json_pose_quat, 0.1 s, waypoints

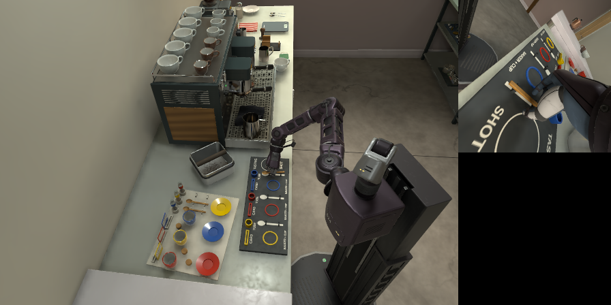R 166 -451 -8, 15 -8 -99, 45 89 0, 19, tips 13 17 105, 12 62 106, 5 36 61, -8 33 55, -18 33 49. Base. Camera 539 436 1208, -12 -66 -74, -96 27 -8
{"arm": {"position": [0.166, -0.451, -0.008], "rotation": [0.080, 0.232, 0.969, -0.021], "gripper": 0.019, "thumb": [0.013, 0.017, 0.105], "index": [0.012, 0.062, 0.106], "middle": [0.005, 0.036, 0.061], "ring": [-0.008, 0.033, 0.055], "little": [-0.018, 0.033, 0.049]}, "base": [0.000, 0.000, 0.000]}

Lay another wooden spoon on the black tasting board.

{"arm": {"position": [0.167, -0.451, -0.008], "rotation": [0.082, 0.235, 0.968, -0.018], "thumb": [0.012, 0.017, 0.105], "index": [0.012, 0.062, 0.105], "middle": [0.005, 0.037, 0.062], "little": [-0.018, 0.033, 0.048]}}
